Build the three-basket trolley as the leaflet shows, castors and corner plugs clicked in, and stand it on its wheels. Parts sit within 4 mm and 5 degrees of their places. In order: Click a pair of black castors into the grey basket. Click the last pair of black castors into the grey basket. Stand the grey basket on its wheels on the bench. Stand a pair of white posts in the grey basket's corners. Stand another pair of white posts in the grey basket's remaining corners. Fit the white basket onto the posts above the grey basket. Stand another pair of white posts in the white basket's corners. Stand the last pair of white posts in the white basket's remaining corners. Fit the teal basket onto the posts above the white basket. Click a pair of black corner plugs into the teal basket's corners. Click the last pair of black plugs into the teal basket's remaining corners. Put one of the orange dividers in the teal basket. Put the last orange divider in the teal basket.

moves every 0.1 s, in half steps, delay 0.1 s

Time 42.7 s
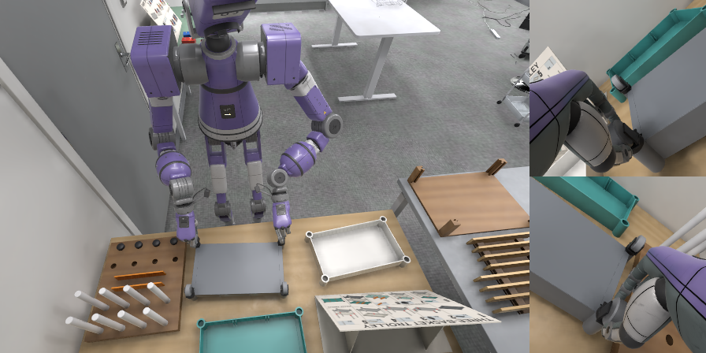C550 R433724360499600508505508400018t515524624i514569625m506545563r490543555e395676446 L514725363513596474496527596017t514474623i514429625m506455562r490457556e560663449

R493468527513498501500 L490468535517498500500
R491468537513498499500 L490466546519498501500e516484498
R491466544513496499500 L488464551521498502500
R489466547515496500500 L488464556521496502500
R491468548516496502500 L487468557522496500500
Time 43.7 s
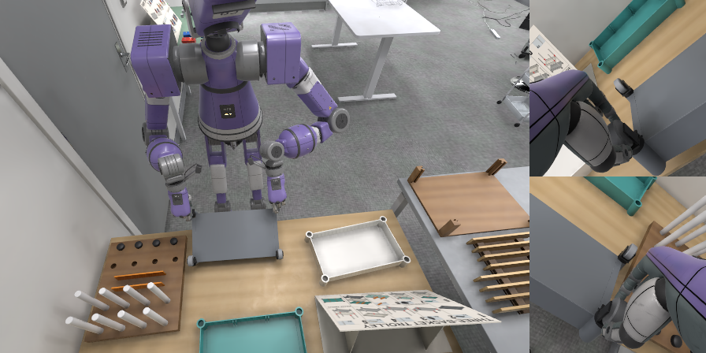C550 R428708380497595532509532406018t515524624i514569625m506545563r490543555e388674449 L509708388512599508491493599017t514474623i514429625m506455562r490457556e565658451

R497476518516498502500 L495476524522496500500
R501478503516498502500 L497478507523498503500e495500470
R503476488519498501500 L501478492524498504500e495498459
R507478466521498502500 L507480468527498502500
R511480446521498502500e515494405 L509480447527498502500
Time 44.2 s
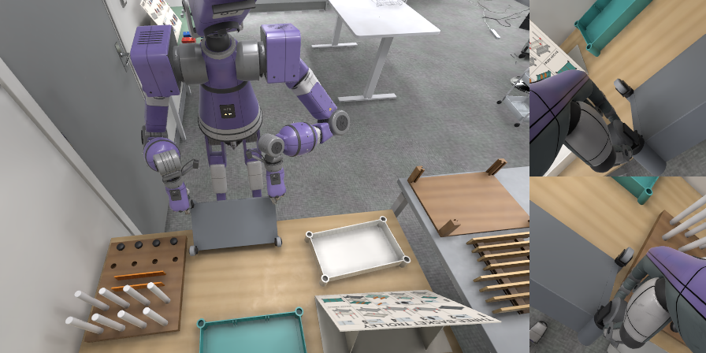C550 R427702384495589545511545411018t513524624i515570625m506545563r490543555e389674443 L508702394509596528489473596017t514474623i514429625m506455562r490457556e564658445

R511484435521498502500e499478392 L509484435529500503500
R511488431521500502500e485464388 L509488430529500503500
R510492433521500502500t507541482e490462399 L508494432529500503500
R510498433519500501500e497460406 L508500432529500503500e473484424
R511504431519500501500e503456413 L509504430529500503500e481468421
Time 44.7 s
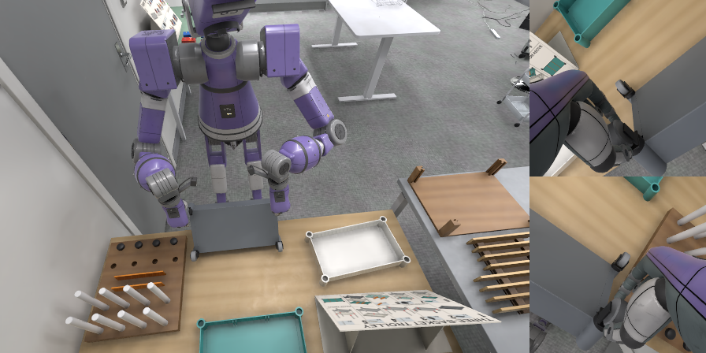C550 R430698370493579561510561421018t513524624i515569625m506545563r490543555e389668417 L510698380507586551489450586017t514475623i514429625m506455562r490457556e558657428

R512508434519500501500e509454419 L508510432529500503500e481460421
R511514435519500501500e518456425 L509516435526500504500e470466430
R510518439517500500500t507543481i508459480e525458434 L508520438524500504500t504461483
R509522445516500502500e531460441 L507524445523500503500
R510526450514500502500 L506526448523500501500
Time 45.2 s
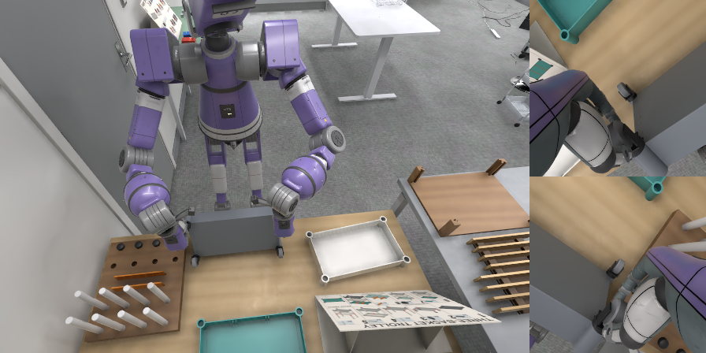C550 R431698353491567574509574433019t514523624i515568624m506545563r490543555e393656395 L512698363505571571491430571018t514476623i514430625m506455562r490457556e550649408

R509526456514500502500 L506528455521500502500
R507526466511500500500i508461481 L505526465517500500500t506459483i508541481
R505520483 L502520484
R503510497500498500500 Lt507458482i508542480
L499502502498500499500
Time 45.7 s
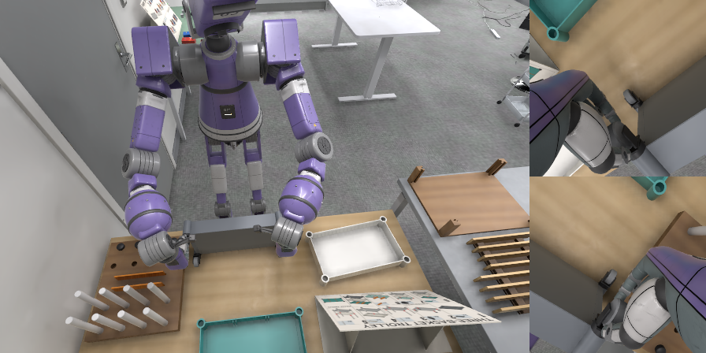C550 R433702343491558581507582443019t514522624i515568624m506545563r490543555e403649385 L514702353503558582492419558018t512476623i515430625m506455562r490457556e538644396

hold
hold
R502502501t505534488i506469488 L500502500t505468489i505534487
R502500501t502512498i502489498 Lt502489498i502512498
Rt500499500i500501500 L499500502t500501500i499500500
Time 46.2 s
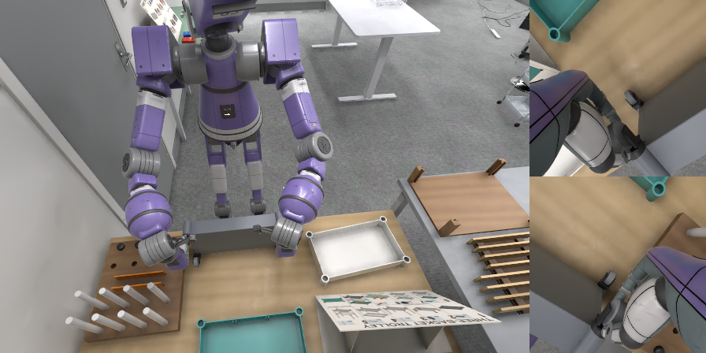C550 R433702343490558581507581442019t514522624i515568624m506545563r490543555e403648385 L514702353503558581492419558018t512476623i516430625m506455562r490457556e538644397

R503496499498500499500t500499500i500501500 L498496499497500501500i498498500
R504478491486500498500t500498500i500501500 L499480491486496503500t501501499i499498499
R502460484471502497500t500498500i500501500 L502464484474490506500t500502500i499499500
R503454488463502496500t500494500i500505500m500500502r500499502 L502458486467490508500t501507500i499495500m500500502r500501502
R504458495460500497500t500494500i500507500m500499506r500499505 L499458491463490506500t502507501m500501506r500501505
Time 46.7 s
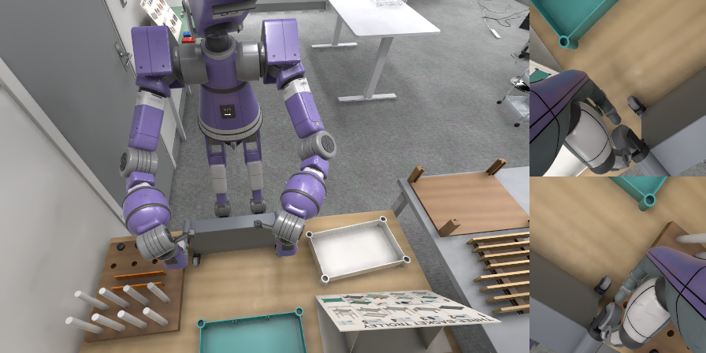C550 R433698341491566574508575434023t514520624i514571625m506545563r490543555e400649386 L513698351500566575492425565021t512478623i515427625m506455562r490457556e542644399

R508468507462500497500t501496500i501504500m500498507r500499505 L492466503462494504500t502505501i500497500m500502507r500502507
R510478519463500496500t501499500i501502500m500499507r500499505 L490476513463496500500t502501501m500501507r500502506
R510486528464500494500t501501500m500500505r500499505 L485484522462498497500m500500506r500501505
R509488532464500494500m500501504r500499504 L482486527462498497500r500500504
R510490534463500496500r500499504 L481490531462500497500m500500503
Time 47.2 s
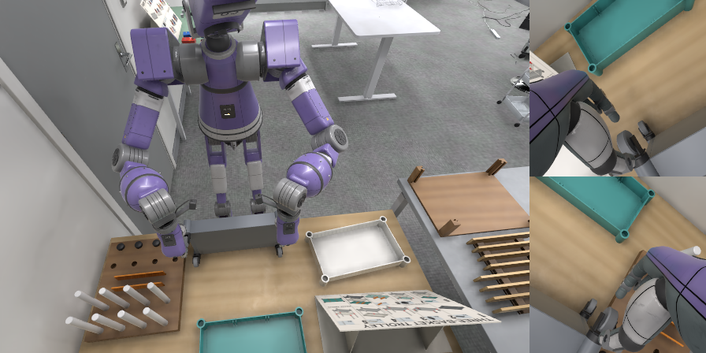C550 R435691342494588547510548413030t515515624i515577625m506543572r490541562e388655396 L511691351495587549490451586029t514484624i515423625m506457571r490460563e554648410

R510492534463500496500 L483490530463500496500r500500501e532510548
R510492534463500496500 L483492530463500496500
R510494534463500496500 L482494529463500496500
R510496534463500496500e465508555 L483496532463500496500
R508498533463500496500e467506555 L483496532463500496500
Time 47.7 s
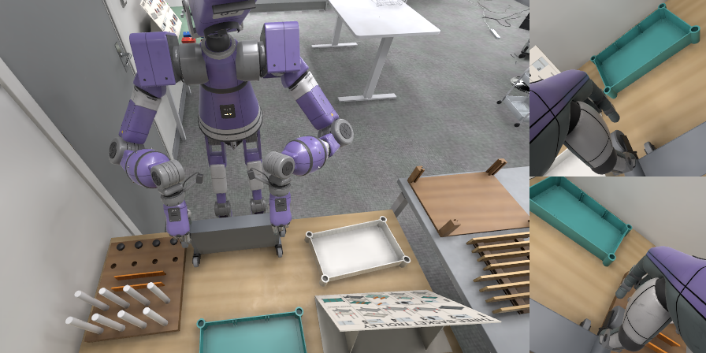C550 R438689349498599515511515402029t515516624i515577625m506544574r490540566e378659410 L507689357498599516489484598028t514484624i515423625m506457574r490460566e561651423

R508498533463500496500 L483498532462500497500
R509502536463500496500 L485502533461500495500
R507502535463500496500 L485502533461500495500
R506504537463500496500 L485502533461500495500
R505506535463500496500 L486504533463500496500
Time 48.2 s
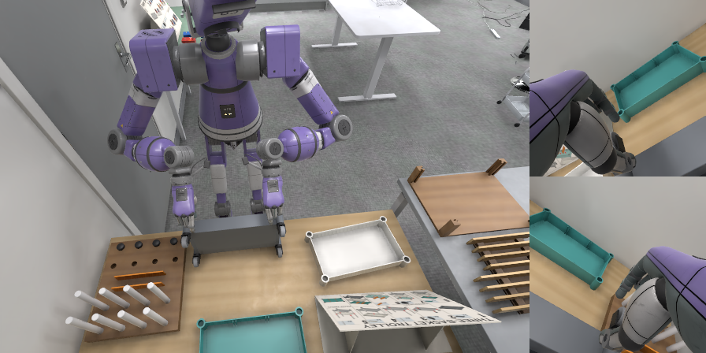C550 R440688357502598481511481402029t515516624i515577625m506544574r490540566e371662426 L503688364502598482489518598028t514484624i515423625m506457574r490460566e564656436

R505506535461500495500 L486508533463500496500
R505508536461500495500 L486510533461500495500e499514551
R505508536463500496500e495502569 L487510531461500495500
R505512535462500497500e500502565 L489510532461500495500
R504516532460502497500e506500561 L489514532461500495500
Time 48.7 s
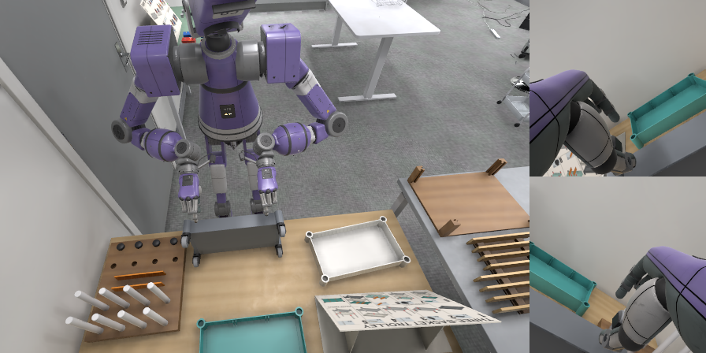C550 R442689365506586450510450414029t515516624i515577625m506544574r490540566e368663445 L499689372506587450490550586028t514484624i515423625m506457574r490460566e563660449

R502520533461502495500e509500558 L491518533461500495500
R500522532461500495500 L491522533461500495500
R497528533462500497500 L493526532461500495500
R499528530460500497500 L494528530460500497500
R499534523461500495500 L497534523461500495500
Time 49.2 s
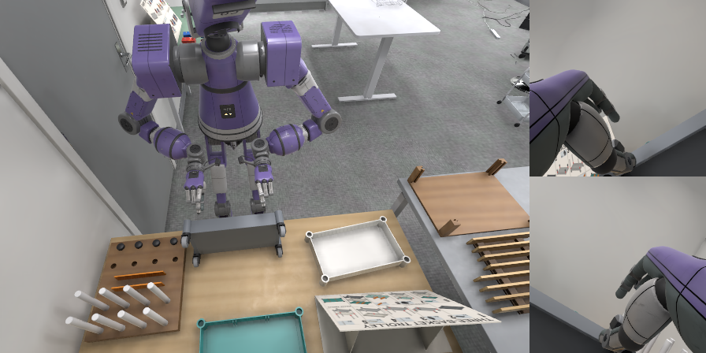C550 R442693373508565424507424436029t515516624i515577625m506544574r490540566e370663458 L497693379509564424493577564028t514484624i515423625m506457574r490460566e560663459

R498538514461500495500 L498538514461500495500
R500542500463500496500 L500544500461500495500
R502544490465500496500 L500546489465500496500
R503530488477500497500 L500530489477500497500
hold
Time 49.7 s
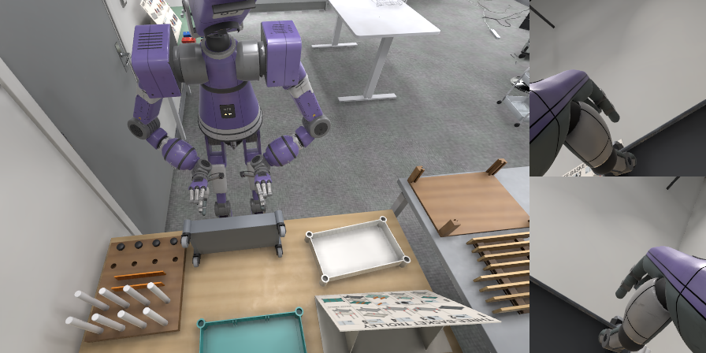C550 R442702375510535407504406465029t515516624i515577625m506544574r490540566e378669455 L497702381511535407496594534028t514484624i515423625m506457574r490460566e550669459

R500502500
R499500502500500500500
L500502500
hold
R500500496t500503500i500498500 L501500498t500497500i500503500
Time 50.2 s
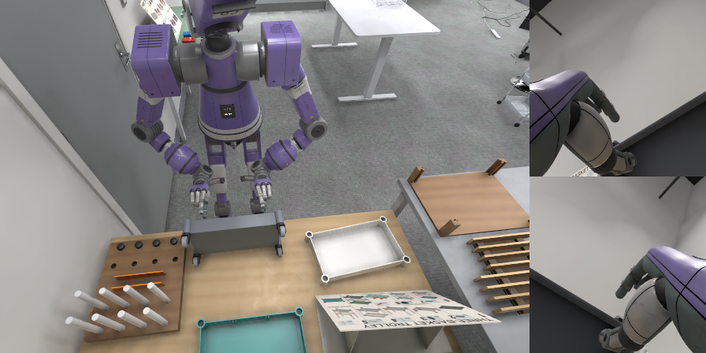C550 R442703374511531406503405469029t515516624i515577625m506544574r490540566e380670454 L497703381511531406497595531028t514484624i515423625m506457574r490460566e548670458

R500500483t500505500i500496500 L502498484t500495500i500505500
R503498467 L502498468i500505500
R505502461t500504500i500496500 L503502460t500495500i500505500
R504508465t500504500i500496500 L504508465t500496500i500505500
R503510471 L503508471t500496500i500505500
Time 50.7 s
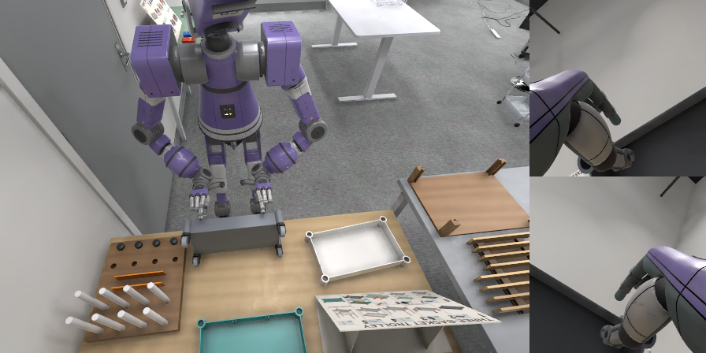C550 R443703368511531406503405469022t515521624i515573625m506544574r490540566e381671451 L497703374511531406497595531020t515478624i515429625m506457574r490460566e548671455

R503508477t500504500i500496500 L503508477t500496500i500505500
R502504486t500504500 L502504486t500495500i500505500
Rt500504500i500497500 Lt500495500i500505500
Rt500504500i500496500 L500500500t500495500i500505500
Rt500504500 Lt500495500i500505500
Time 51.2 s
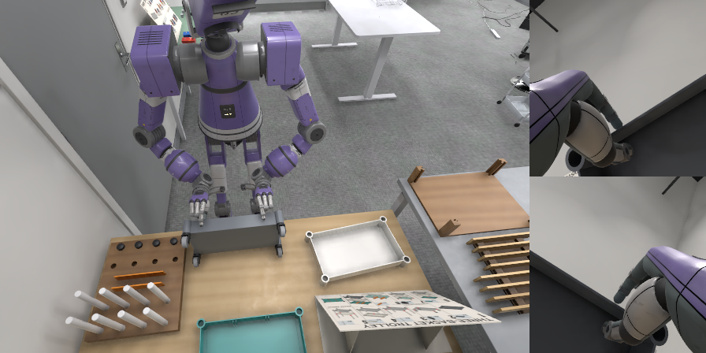C550 R443705364511531406503405469014t515527624i516568625m506544574r490540566e383672448 L498704370511531406497595531010t515472625i515436626m507457574r490460566e546671453

Rt500504500i500496500 Lt500495500i501506500
Rt500504500i500496500 Lt500495500i501506500
Rt500504500i500496500 Lt500495500i501506500
Rt500504500i500496500 Lt500495500i500506500
Rt499504500i500496500 Lt500495500i500501500
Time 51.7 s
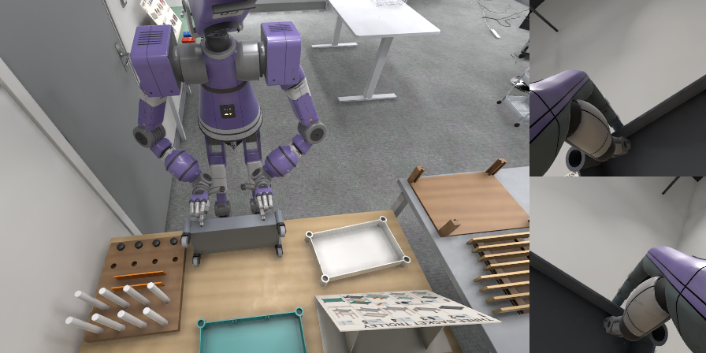C550 R443705364511531406503405469006t516532624i516562625m506544574r490540566e383672448 L498704371511531406497595531000t515464625i516443626m507457574r490460566e546671453

Rt499504500i500496500 Lt500495500i500500499
Rt499504500i500496500 Lt500495500
Rt500504500i500496500 Lt502485494i504520493m500500499r500500499
Rt500505500i500501500 Lt504471485i507536483m500500497r500500497
Rt500505500i500501500 Lt506461475i508546471
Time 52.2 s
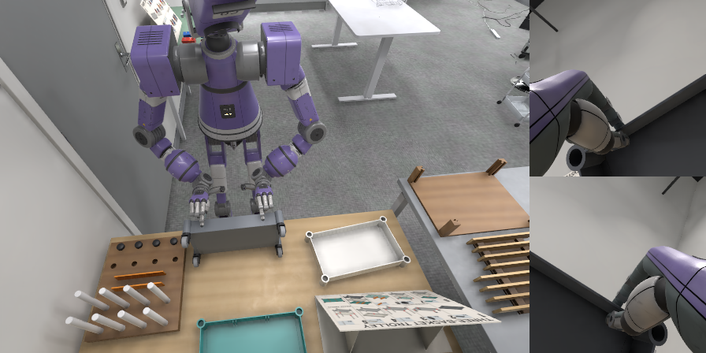C550 R443704364511531406503405469000t515538624i516558626m506544574r490540566e383672448 L498704371511531406497595531000t516459625i521445626m506457574r490460565e546671453

R501500492506498502500t500502500i500498500 L499500491504500502500t505460475m500500497r500500497
R503498482510498502500t502515494i503482494m500500499r500500498 L503500482510500502500i508542471m500500497r500500497
R502494473514500502500t504529484i506467483m500500497r500500497 L506498474517500500500t508461475m500500497
R504496469519500501500t506538475i509459473 L505496472522500500500m500500497r500500497
R504496465523500503500m500500497r500500497 L507496466525498502500e521488487
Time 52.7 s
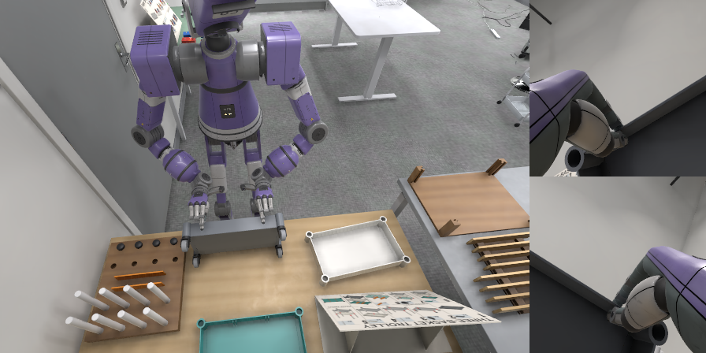C550 R444704360511539408504408462000t515543624i516556625m506544572r490540564e382671447 L498704367510537408496593537000t514459624i517446626m507457569r490460561e548671452

R504496463526500504500t506538476i509460474m500500497r500500497 L507498462527498502500m500500497r500499497
R504496463528500505500m500500497 L507498462529500503500
R505498467529500503500m500500497r500500497 L507498466532500502500
R505502467531500504500 L507502466533500503500t509462477m500499498r500499498
R505506467533500503500t505537477i509459473m500500497r500501497 L507506466535500504500
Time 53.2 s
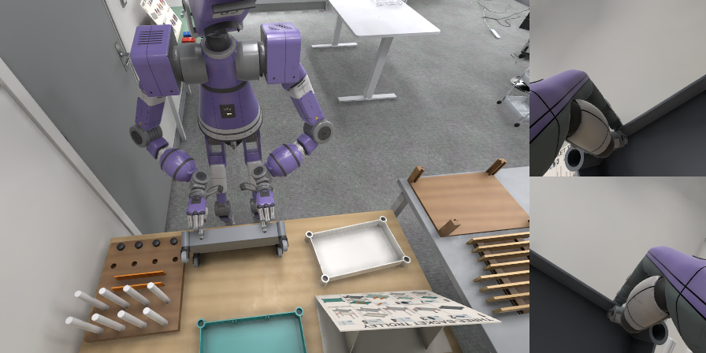C550 R445703351509558419506418443000t515544623i516556625m506544568r490541560e381671446 L499703358509557418493582556000t514458623i516445626m507457565r490459557e552668448

R504512469535500504500 L508512469535500504500
R503516471535500505500 L508516471534500501500m500499498r500499500
R503510471531500504500t506536478m500500497r500501498 L506512470532500502500
R502512473531500504500 L505512472531500504500
R502520475531500504500 L504520476533500505500
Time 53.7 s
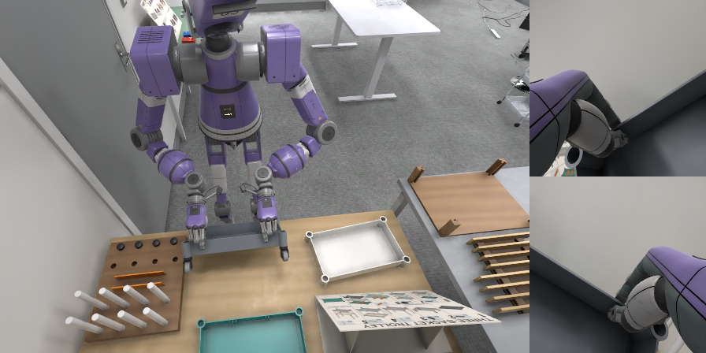C550 R446707344507579439509438422000t515544623i516556625m507544564r490542557e383671442 L500706351507578438491563577000t514458623i517446626m507455563r490457556e554666444

R504522476531500504500 L504524476532500502500e503488462
R504526476533500505500 L504528476533500503500
R504530476533500505500 L505532476533500503500
R502536473533500505500 L504536474533500505500
R504540474532500502500 L504540474531500504500
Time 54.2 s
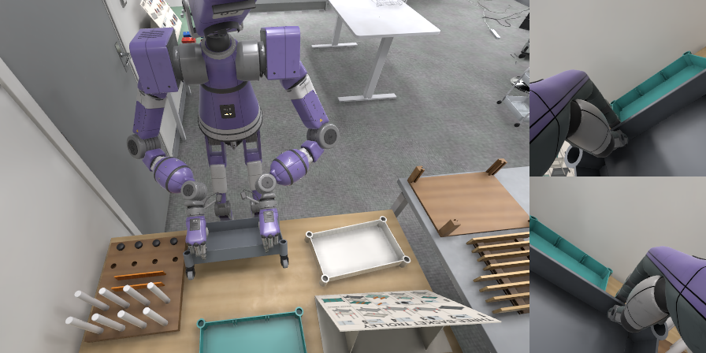C550 R447715339504593462511462408000t516544623i516556625m507544563r490542556e384670429 L501714345504593462489538592000t514458623i517446626m507455562r490457556e554664435

R502540473530500501500e515488443 L504540474529500503500
R502540473529500503500 L504540474529500503500
R502538473526500504500 L502538473527500502500
R504538476524500504500 L504536474523500501500
R502532479521500502500t505534478i509459472m500501499r500501500 L503532477521500502500
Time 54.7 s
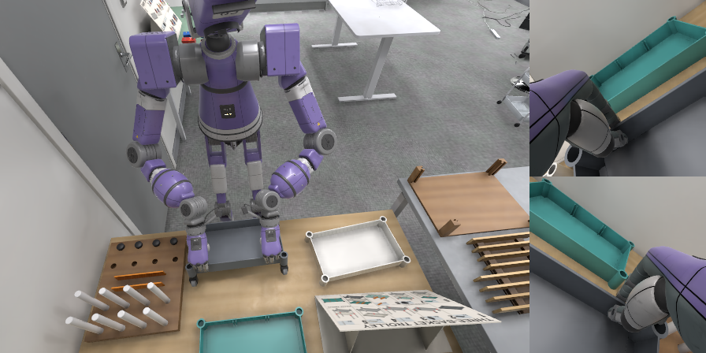C550 R448725332501599487511487402000t516545623i516556625m507544563r490542556e389668415 L502725339502599486488514598000t514458623i517446626m507455562r490457556e549662424

R500528483517500500500 L503528482516500502500
R501524487514500502500 L501524487514502502500
R502520490512500503500 L502520490513502501500
R500512494
hold
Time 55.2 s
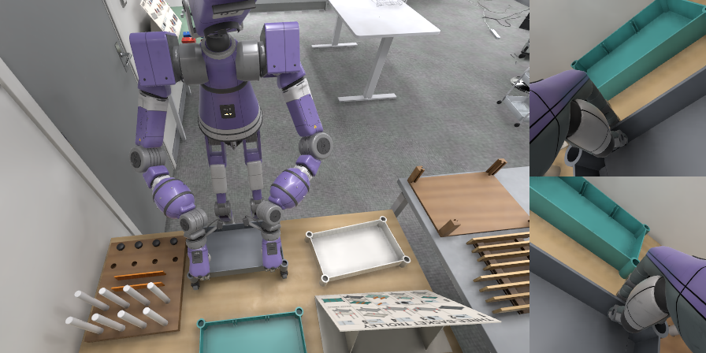C550 R448732329500600500511500401000t515545622i516556625m507545563r490543556e395666408 L502732335500600500489500599000t514458623i517446626m507455562r490457556e544660417

hold
hold
Rt503520491i505475488 Lt506478490i505526488
Rt500502499i500497499 Lt500498499i500503499
R499502502t500499500i500501500 L500500500t500501500i500499500
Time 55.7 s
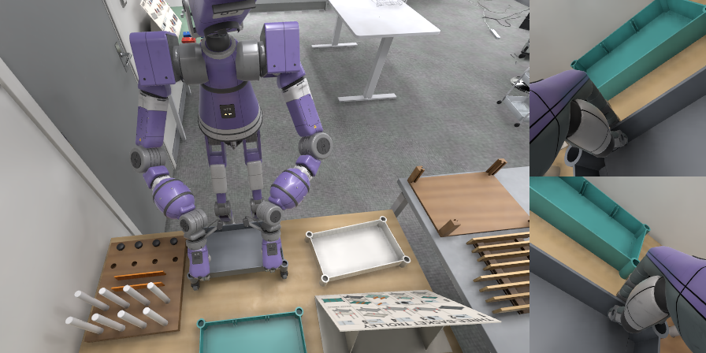C550 R448732329500600500511500401000t515544623i516556625m507545562r490543556e395666407 L502732335500600500489500599000t514458623i516446626m507455562r490457556e544660417

R499500502t500499500i500502500 Lt500501500i500499500
Rt500499500i500502500 L500498500t500502500i500499500e504494495
R500492500t500498500i500502500 L500488500t500502500i500498500
R500462500t500489500i499507499m500500502r500499503 L501454498t501509500i499492498m500500502r500501503
R501428498501498498500t500484501i499512499m500498507r500498506 L495420496500502500500t501514501i499486498m500501507r500501505
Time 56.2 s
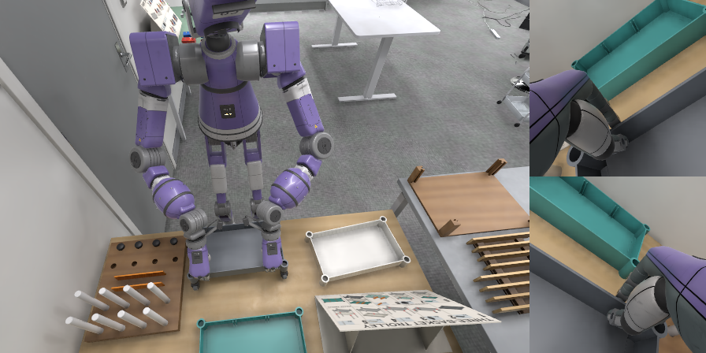C550 R448731329499600501511501401000t515541623i516560626m507545562r490543556e395666407 L502730336500600500489500599000t514461623i516442626m507455562r490457556e545659416

R502408486501494498500i499509500m500499505r500497507e471474475 L482402482500512500500m500501505r500501505
R501404472500488500500t500491501m500499507r500498506 L463402468500522500500i499493500m500501507r500501505
R501404460500484500500m500501504r500499504 L453406457500530500500t500504500i500499501m500501505r500501505
R503410456502482501500i500499500r500500503 L447412455502532501500m500500502r500501504e489454443
R504410454502480501500m500500502 L446412452502534501500m500500502
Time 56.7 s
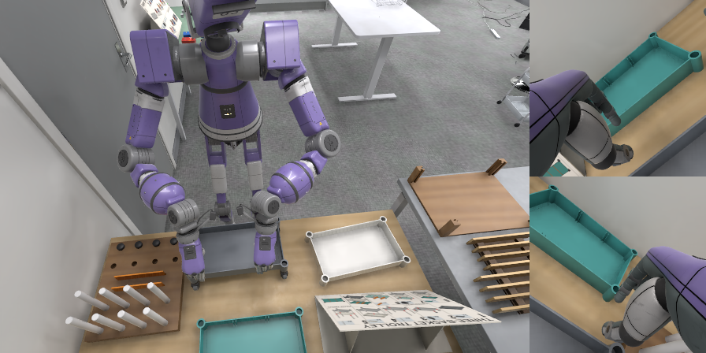C550 R448707323500600500520500402017t515525624i515570625m507544571r490540565e390660401 L495706329500600500505500600016t515475624i515430625m507457572r490459564e548652410

R504410452500480500500m499499503 L445412449500534500500m500500502
R503408451500480500500m499500502 L445412449500534500500
R503414456501482498500m500500502 L449418455500532500500m499500502
R501442470501488498500m500500501 L466444471499522502500
R502480490
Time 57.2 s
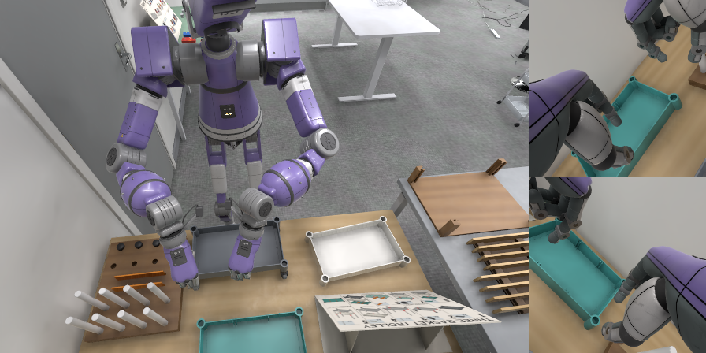C550 R449685311500600500536500407017t515525624i515570625m506544574r490540566e390649389 L481684317501600500534500594017t515476624i515430626m506457574r490459566e541640396

L500500500
hold
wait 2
R500502500
R500502500 L502502501
hold
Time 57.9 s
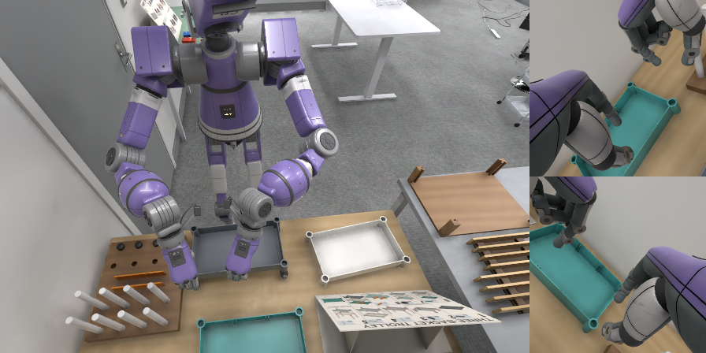C550 R449684311500600501537501407017t515525624i515570625m506543574r490540566e390647388 L481684316500600500535500594017t515476624i515430626m506457574r490459566e541639394

hold
hold
B501500497
B503499487
B507497472
B511496456
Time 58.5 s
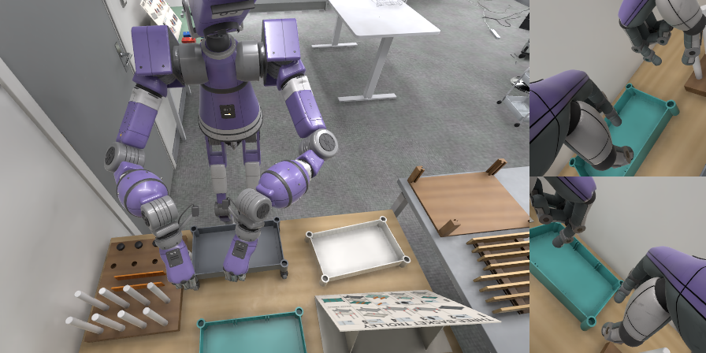C550 R446684311500600501535501406017t515525624i515570625m506543574r490540566e389647389 L478684315500600500537500593017t515476624i515430626m506457574r490459566e540639393

R497502497 B514495443
B516494433
B518493426
B519492424
B519492422
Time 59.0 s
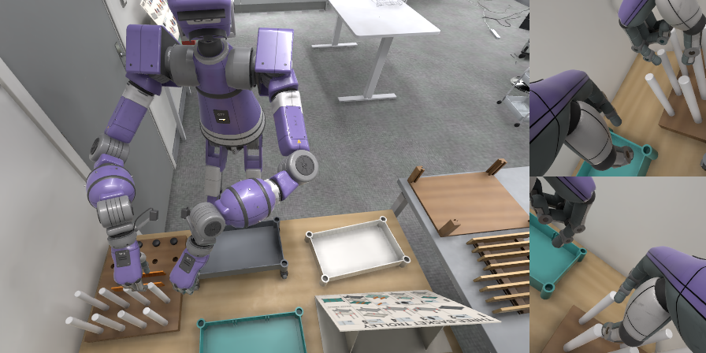C550 R411684310500600501513501401017t515525624i515570625m506543574r490540566e374647398 L443684308500600500556500583017t515476624i515430626m506457574r490459566e522639372

B518493425
B516494433
B514495442
B511496456
B508497469
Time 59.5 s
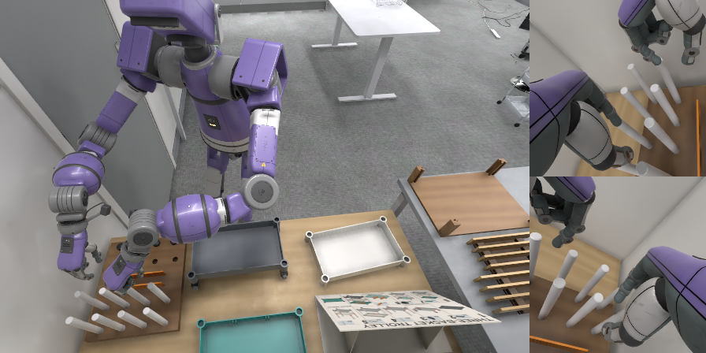C550 R373684318501600500489501401017t515525624i515570625m506543574r490540566e358647413 L404684308500600500575500567017t515476624i515430626m506457574r490459566e495639351

L502500502500500500500 B504498484
hold
hold
hold
L500500498
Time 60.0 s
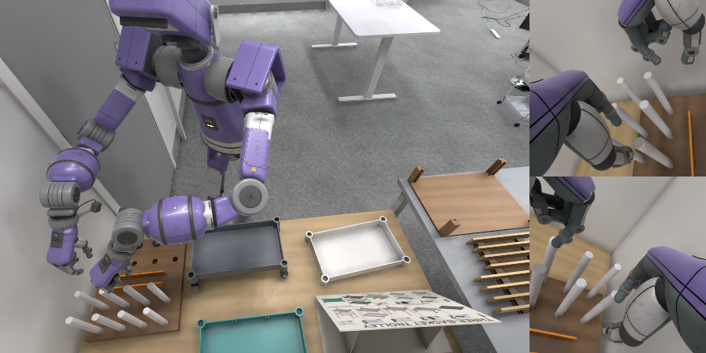C550 R367684321501600500485501401017t515525624i515570625m506543574r490540566e355647417 L397684310500600500577500563017t515476624i515430626m506457574r490459566e488639347

hold
hold
hold
R487518467500486500500t500498500i500501500 L496518499500502500500t501501500i500499500
R475536437500470500500t500493500i500507500 L493538495500504500500t501507500i500494500
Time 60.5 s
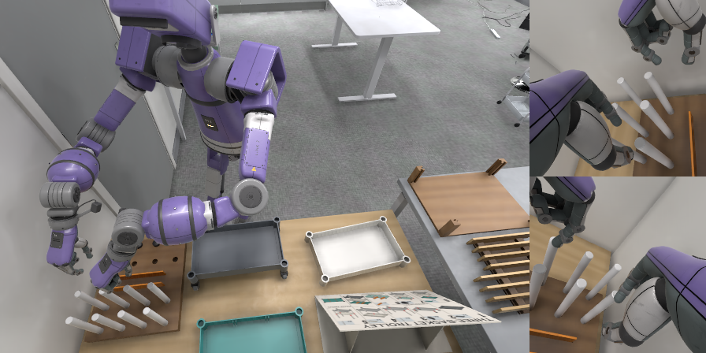C550 R367684321501600501486501401017t515524624i515570625m506543574r490540566e355647417 L397684310500600500577500563017t515476624i515430626m506457574r490459566e488639347

R469544422498464500500t500492500i500508500 L491548493500506500500t500508500i499493500
R469540426498466500500i500506500 L491542493500506500500
R479526450498476500500 L493528497i500497500
R491512477 L498514500500502500500
hold
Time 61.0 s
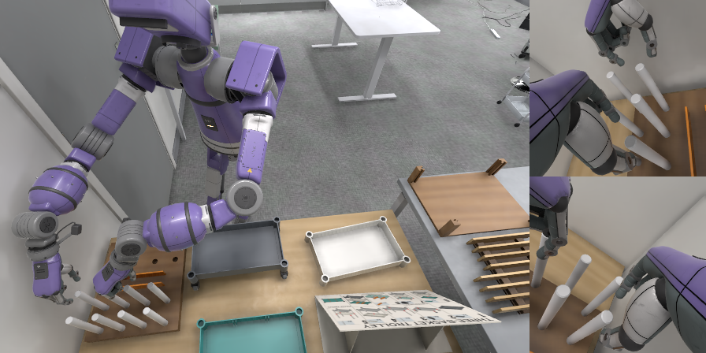C550 R361694305501600501512501401029t515517624i515577625m506543574r490540566e363640402 L395694308500600500580500560028t515484624i515423626m506457574r490459566e485642349

hold
hold
R500500500
hold
L500498498
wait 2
